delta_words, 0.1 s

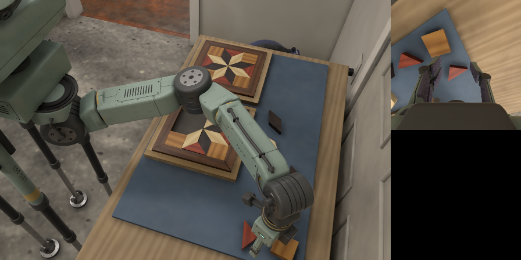R 164 797 273, -1 100 0, -72 -1 -69, 63. Base. Camera 878, 0 79 61, 100 0 0

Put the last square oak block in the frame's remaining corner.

R right 44 down 8 away 3 ccw 12 tipright 1 B500500500
